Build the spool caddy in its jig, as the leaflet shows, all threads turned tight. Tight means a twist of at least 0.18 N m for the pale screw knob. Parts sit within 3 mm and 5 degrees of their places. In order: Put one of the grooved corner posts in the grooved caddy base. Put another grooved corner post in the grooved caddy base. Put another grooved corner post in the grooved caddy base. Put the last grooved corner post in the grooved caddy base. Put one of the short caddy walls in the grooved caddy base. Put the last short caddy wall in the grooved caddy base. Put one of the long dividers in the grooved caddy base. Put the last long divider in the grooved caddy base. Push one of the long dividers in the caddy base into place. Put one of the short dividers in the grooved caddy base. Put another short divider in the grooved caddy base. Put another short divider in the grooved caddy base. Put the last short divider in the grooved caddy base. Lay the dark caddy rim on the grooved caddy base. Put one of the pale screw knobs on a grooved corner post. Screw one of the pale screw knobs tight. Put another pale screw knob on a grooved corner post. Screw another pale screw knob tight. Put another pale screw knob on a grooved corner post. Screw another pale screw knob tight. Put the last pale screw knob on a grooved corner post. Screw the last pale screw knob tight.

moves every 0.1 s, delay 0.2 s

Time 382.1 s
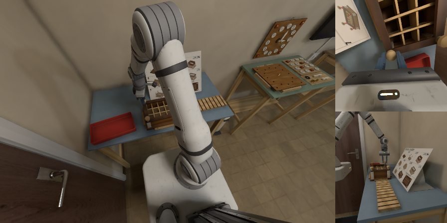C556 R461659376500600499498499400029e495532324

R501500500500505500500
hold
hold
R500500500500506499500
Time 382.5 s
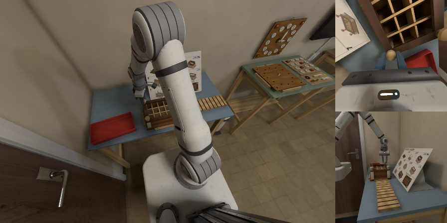C556 R461659376500600499491499400029e495532324

R500500500500511499500
R500500500500512500500
R500500500500510500500
R500500500500507500500
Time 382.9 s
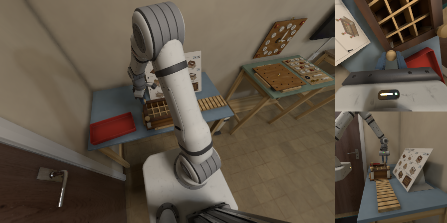C556 R461659376501600499482499402029e495532324

R500500500500505500500
hold
hold
R500501500500501500518
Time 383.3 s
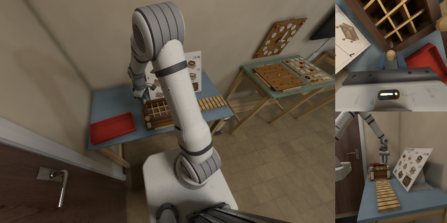C556 R461659376501600499474499403029e495532324

hold
hold
hold
hold
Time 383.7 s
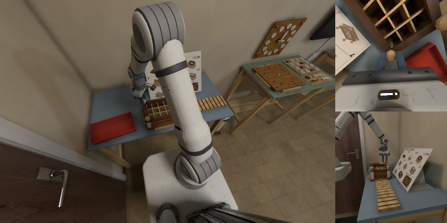C556 R461660376501600499474499404043e495533324

hold
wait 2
R500490500
R500479500
R500466500
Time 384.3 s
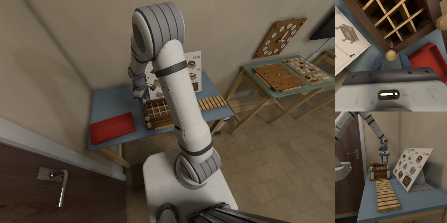C556 R461660376501600499473499404047e495532323

R501460499500500500524
R501458497500498500500
R502463494500495500500
R502473491500490500500
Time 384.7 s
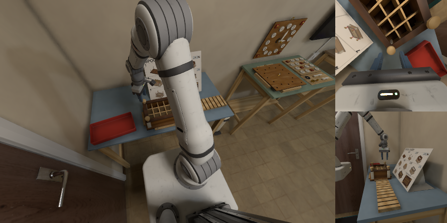C556 R461644376501600499474500403058e500526316

R503482488500487500500
R504487484500484500500
R505487481500482500500
R505487480500480500500
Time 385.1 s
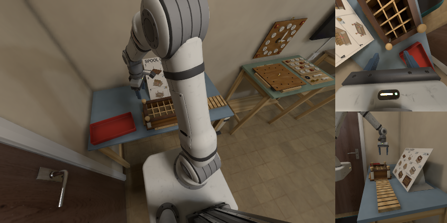C556 R462635371500600500491500400071e504522308

R505487481499480500500
R505488482499481500500
R505488483500483500500
R504491486500486500500
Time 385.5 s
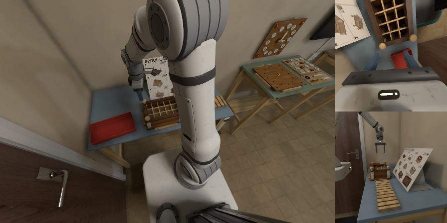C556 R464630363500600499518499402071e508518301

R502494491500491500500
R501497496499496500500
hold
hold
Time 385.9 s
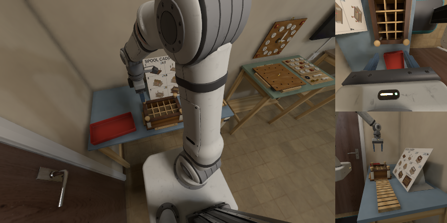C556 R465627359500600500532500405071e510517297

hold
hold
hold
hold
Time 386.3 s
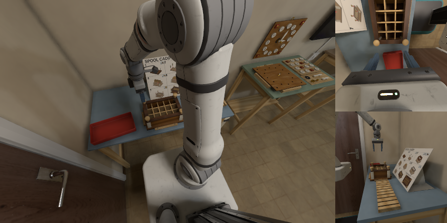C556 R465627359500600499532499405071e511517297

hold
hold
hold
hold
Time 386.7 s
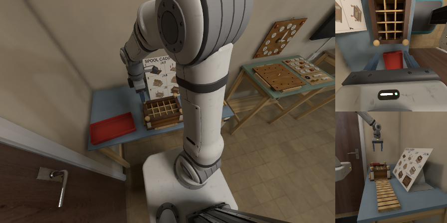C556 R465627359500600499532499405071e511517297

hold
hold
hold
hold
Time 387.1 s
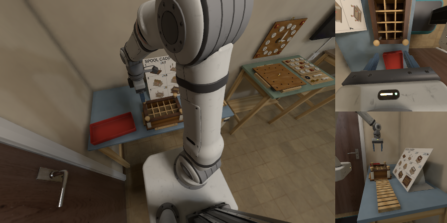C556 R465627359500600499532499405071e510517297

done
